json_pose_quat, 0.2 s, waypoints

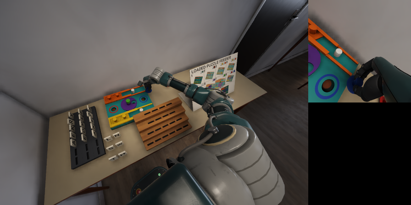R 596 -324 90, 1 -1 -100, 100 -9 1, 13, tips 15 32 124, 24 59 126, 6 60 125, -10 42 56, -22 41 51. Base. Head -34 54. Camera 113 -46 694, 48 -33 -82, -57 -82 0
{"arm": {"position": [0.596, -0.324, 0.090], "rotation": [0.005, 0.737, 0.675, 0.000], "gripper": 0.013, "thumb": [0.015, 0.032, 0.124], "index": [0.024, 0.059, 0.126], "middle": [0.006, 0.060, 0.125], "ring": [-0.010, 0.042, 0.056], "little": [-0.022, 0.041, 0.051]}, "base": [0.000, 0.000, 0.000], "head": [-0.602, 0.951]}

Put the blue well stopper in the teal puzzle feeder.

{"arm": {"position": [0.574, -0.268, 0.076], "rotation": [0.003, 0.749, 0.663, 0.000], "gripper": 0.001, "thumb": [0.016, 0.042, 0.121], "index": [0.023, 0.053, 0.124], "middle": [0.006, 0.055, 0.123], "ring": [-0.010, 0.043, 0.056], "little": [-0.021, 0.040, 0.052]}, "head": [-0.600, 0.951]}
